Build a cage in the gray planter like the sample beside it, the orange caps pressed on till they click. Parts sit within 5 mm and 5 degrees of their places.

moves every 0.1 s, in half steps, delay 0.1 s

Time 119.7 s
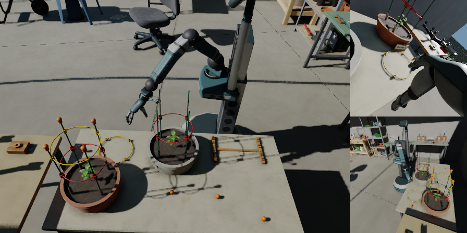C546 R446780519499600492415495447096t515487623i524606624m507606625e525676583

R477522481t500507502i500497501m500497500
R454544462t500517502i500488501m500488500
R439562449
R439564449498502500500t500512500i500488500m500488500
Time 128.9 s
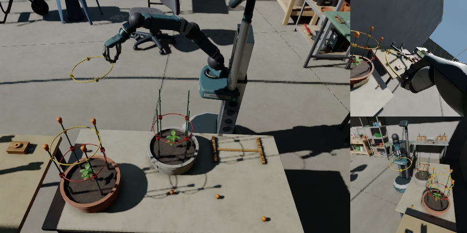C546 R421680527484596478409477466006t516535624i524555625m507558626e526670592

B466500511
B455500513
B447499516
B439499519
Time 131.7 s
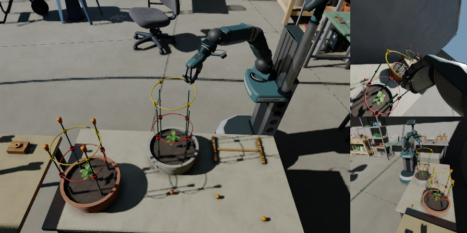C546 R522685492487596477419476447006t515535624i524555625m507558626e614669577

R506512494
R504504498
hold
hold
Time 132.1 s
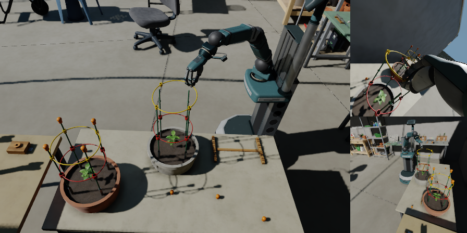C546 R523687491487596477420476445006t515535624i524555625m507558626e615668577

R500500500
hold
R500502500
R498506502
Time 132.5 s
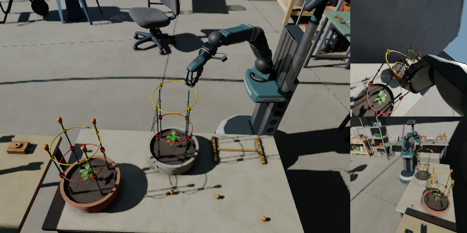C546 R523688491487596477420476445006t515535624i524555625m507558626e615668577

R498510504
R500514504
R500516502
R500516500
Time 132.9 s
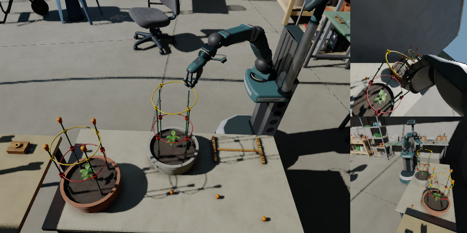C546 R523690491487596477420476445006t515535624i524555625m507558626e616668578

R498512500
R500506502
R500500506
R498498508
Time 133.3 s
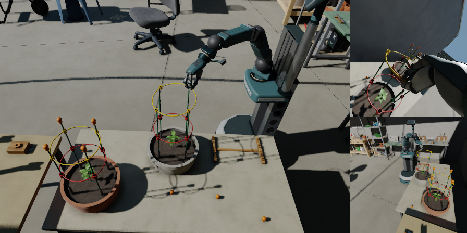C546 R522692491487596477420476445006t515535624i524555625m507558626e616667578

R497498510
R497498512500502500500
R497498512
hold
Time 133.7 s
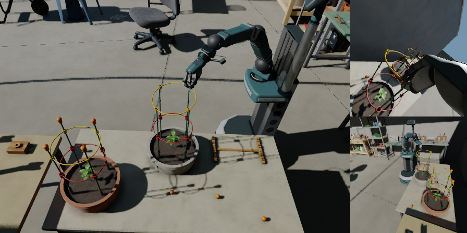C546 R522692493486597478419476446006t515535624i524555625m507558626e616667579

R498500506
Rt501510498i499496499m499491495
hold
hold
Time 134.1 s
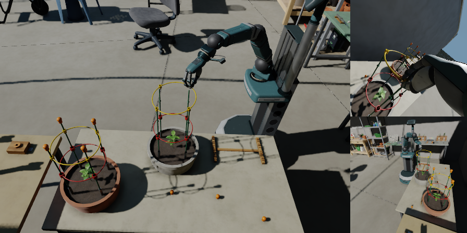C546 R522692494486597478419476446006t515536624i524555625m506558626e617666580

hold
hold
hold
R498498502
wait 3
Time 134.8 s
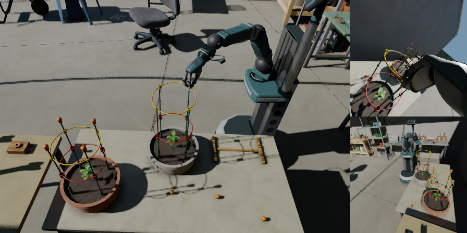C546 R521692494486597478419476446006t515536625i524555625m506558626e617666580

R500498502500500502500
R500500502
R500504502
R500508500
R498506500
R498502498
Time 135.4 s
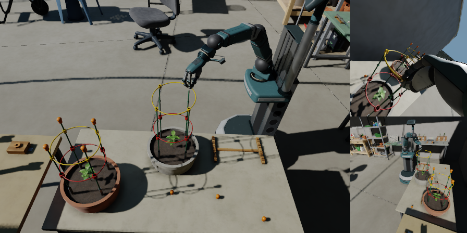C546 R521693494486596478419476446006t515536625i524555625m506558626e617666580

R496500498
R496500496
R494500498
R496498498
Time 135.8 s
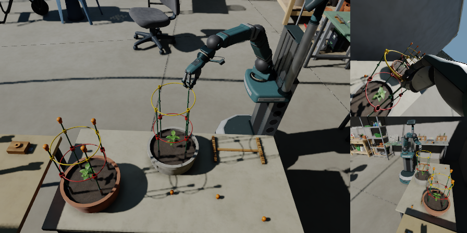C546 R521694494486597478419476446006t515536625i524555625m506558626e616667580

hold
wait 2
R498500500
hold
R496500500
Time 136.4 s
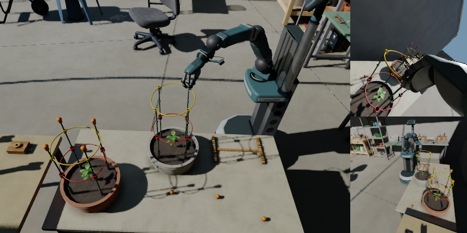C546 R520694493486597478419476446006t515536625i524555625m506558626e616667579

hold
R498504500
R500510500
R500512500
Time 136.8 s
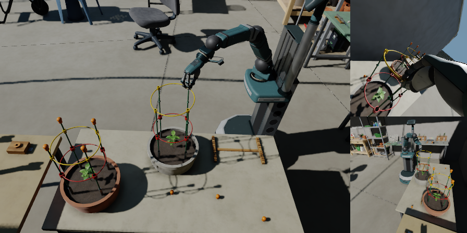C546 R520694493486597478419476446006t515536625i524555625m506558626e615668579

R500510502
R500506502
R502502504
R502500506
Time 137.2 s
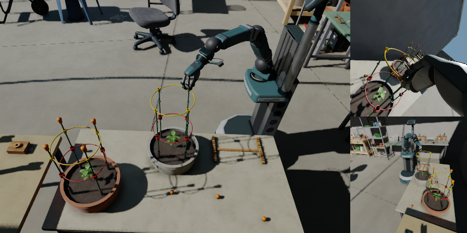C546 R520696493486596478419476446006t515536625i524555625m506558626e616667579

R502498506
hold
hold
hold
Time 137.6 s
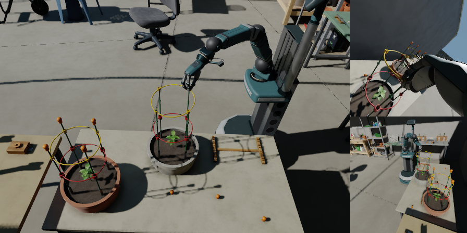C546 R520696494486596478419476446006t515536625i524555625m506558626e616666580

R502498502
R504498504
hold
R504500504
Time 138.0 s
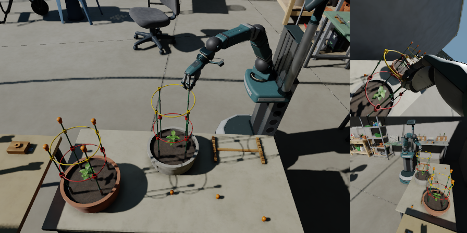C546 R521696494486597478419476446006t515536625i524555625m506558626e617666580

R502506502
R502510502t500509497i498495498m500492496
R500512500
R500512500
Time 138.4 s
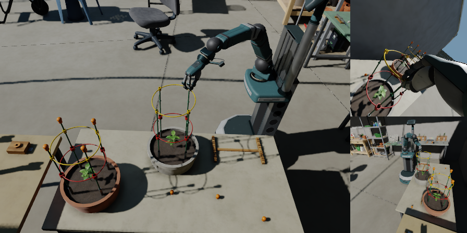C546 R521697495486597478419476446006t515536625i524555625m506558626e617666581

hold
hold
hold
R498504502
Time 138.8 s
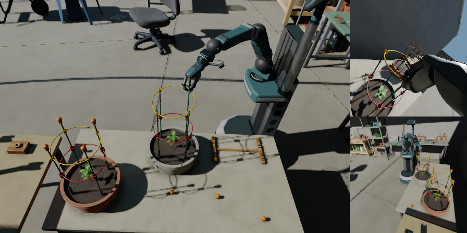C546 R521699495486597478419476446006t515536624i523555625m506558626e617665581

R498510502
R498522502496502500500
R500530502
R500538502496502500500
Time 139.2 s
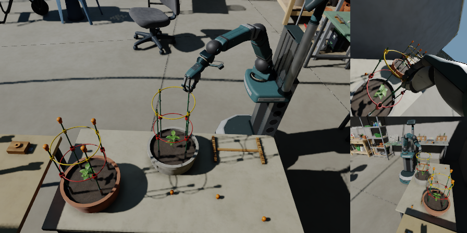C546 R521701495486596478419475447006t515536624i523555625m506558626e618665581

R498542502496502500500
R498544502498504498500
R498540502502502494500
R498534500506502492500
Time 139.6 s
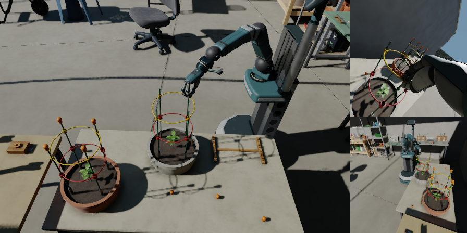C546 R521710495486596476418475449006t514536624i523555625m506559626e618665582

R498528500506500492500
R498518500504500494500m500491495
R498510500504500496500
R498504500
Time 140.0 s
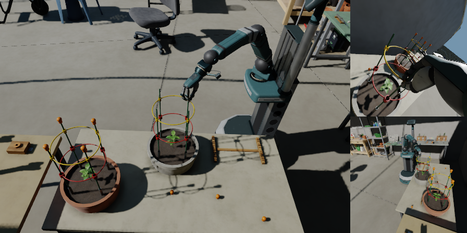C546 R521716495491597479416481449006t514535625i523554625m506558625e616667580

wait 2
Rt501508498i499498499m499494497
Rt500503499i500499500m500498499
Rt500499500i500501500m500501500
Rt500497500i500503500m501503500
Rt500495500i500505500m500505500
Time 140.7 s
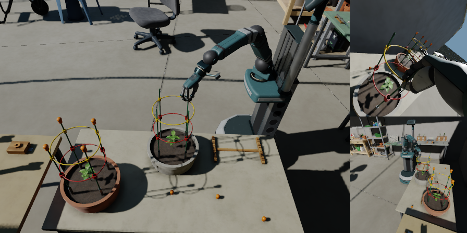C546 R520716495492598480416482448008t514534625i523554625m507559625e615667580

Rt501490499i501514500m500510499
Rt501493500i500513500m500508500
Ri500509500m500504500
Ri500502500
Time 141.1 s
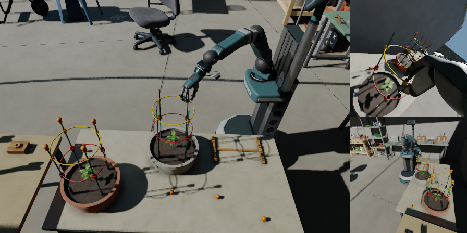C546 R520716495492598480416482448027t515526624i524567625m507568625e615667580

hold
Rt500501500
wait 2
R502466500
R502432500
R500408500
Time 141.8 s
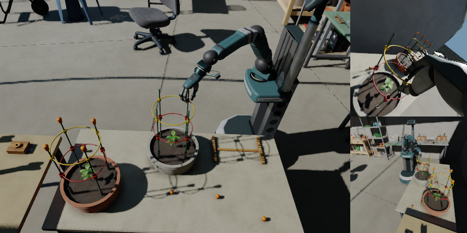C546 R520714495492598480416482448027t515526625i524567625m507568625e615667580

R502410498t500496500i500504501m500504501
R513418487504492502500
R531434474508484506500m500503500
R546474459511476509500i500501500
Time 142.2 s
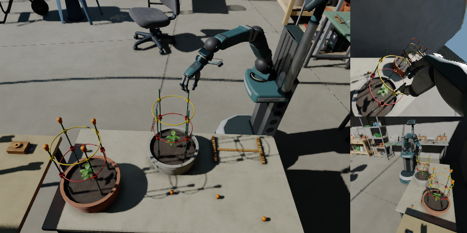C546 R522696494492598481417482447032t515523625i524570626m507570626e614668578

R557514447513470513500
R561548439515466513500
R561566437515468513500
R557580439513468513500
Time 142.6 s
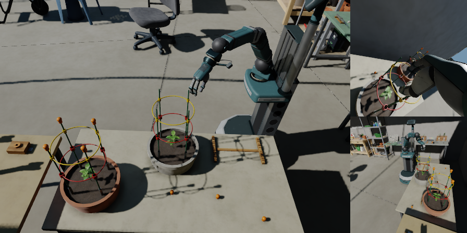C546 R532697484486598488431482430034t515522625i524571626m507571625e617668575

R553586441513470513500
R547590445511472511500
R543596448511474511500
R539598450511474511500
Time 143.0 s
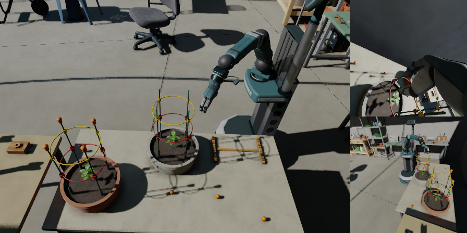C546 R542714473480598493449484415034t515522625i524571626m507571625e620669571

R537598452511476511500
R534602454509476512500
R530602456509476514500
R526604459509478514500
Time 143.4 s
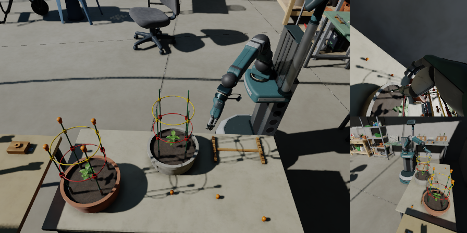C546 R548734463472596496466487407034t515522625i524571626m507571625e620674564

R522606461509478512500
R520608463507480512500
R518608465507480514500
R514608467507480514500
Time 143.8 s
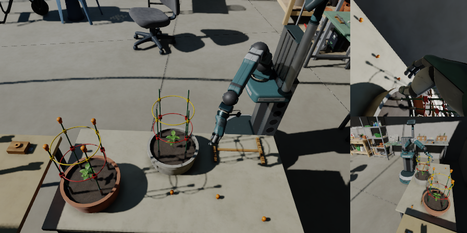C546 R552756455464593498482491402034t515522625i524571626m507571625e618682556

R512610467507478516500
R512610467507478516500
R514608467507478516500
R516598467507478516500
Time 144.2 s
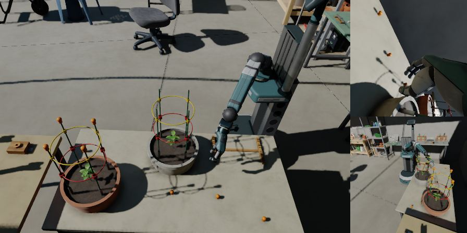C546 R554778448455589497498495400034t515522625i524571626m507571625e616694548

R518584469507480516500
R513550479505486510500
R508518492
hold
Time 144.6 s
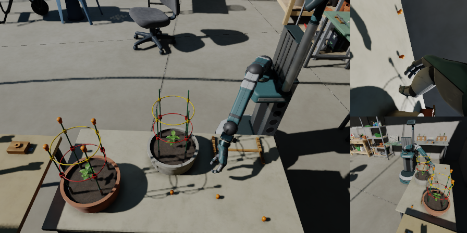C546 R557795442447585495512501401034t515522625i524571626m507571625e615706541

R502498500
hold
hold
B504500504
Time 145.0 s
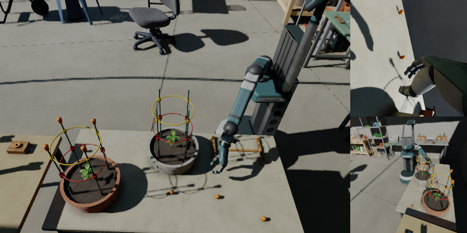C546 R557795442447585494512501401034t515522625i524571626m507571625e615706541

B515500517
R500500500 B531501536
R500502498 B546502552
B554503560
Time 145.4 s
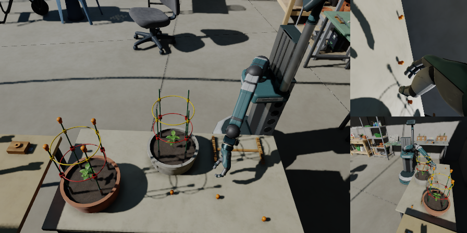C546 R562795434448585490519500402034t515522625i524571626m507571625e613706538

R500500498 B556503561
B550502556
B539501543
B524500527
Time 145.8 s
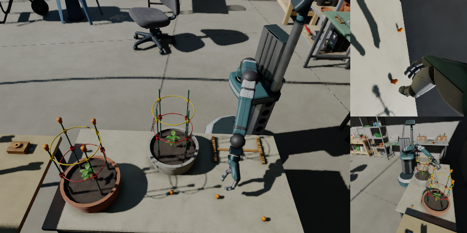C546 R571795416450585482535501406034t515522625i524571626m507571625e605706527

R500498502
R498498504
hold
hold
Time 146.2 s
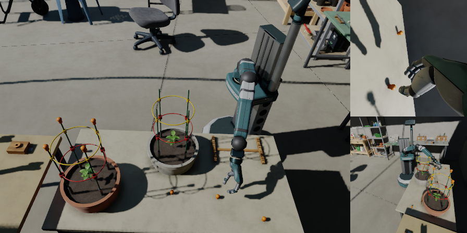C546 R573795413450585480538501407034t515522625i524571626m507571625e603706524

hold
R500500500
hold
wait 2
R490516495500502500500
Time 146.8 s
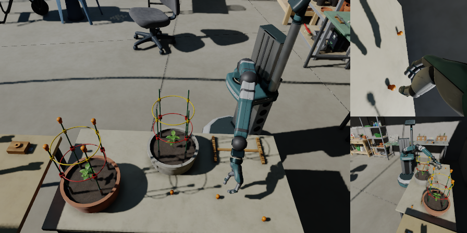C546 R573795413451585480538501407034t515522625i524571626m507571625e603706524

R477534489498504500500
R473544489
R477538491500504500500
R486524495
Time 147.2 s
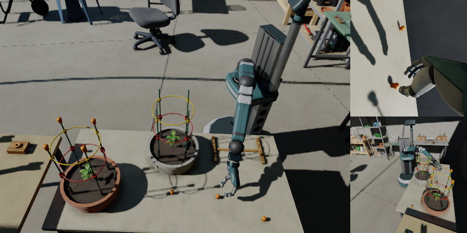C546 R569802411450585481536500407034t515522625i524571626m507571625e601712522

R492512498
hold
hold
hold
R488520495500502500500
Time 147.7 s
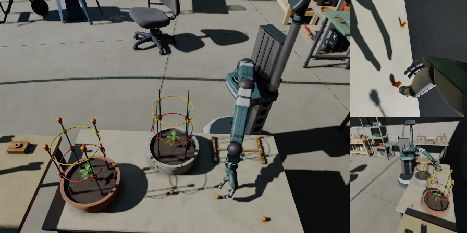C546 R568804411450585482535500406034t515522625i524571626m507571625e600716522

R475538491500504500500
R472548492500504500500
R478536493
R488520495
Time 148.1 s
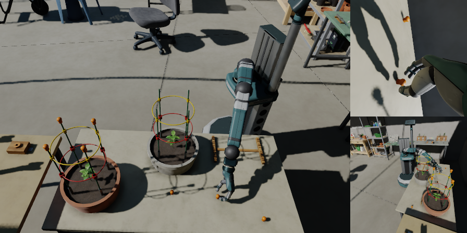C546 R564810410450585483533500406034t515522625i524571626m507571625e598723520

hold
hold
Rt500506500i500494500m500495500
hold
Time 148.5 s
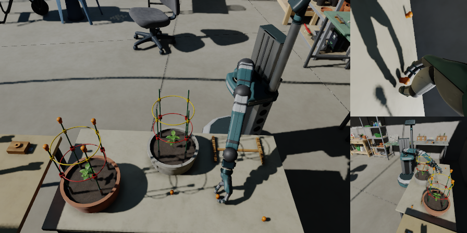C546 R562813409450585483533500406034t515522625i524571626m507571625e598727520

Rt500506500i500494500m500495500
Rt500505500i500494500m500495500
Rt500505500i500494500m500495500
Rt500505500i500494500m500495500
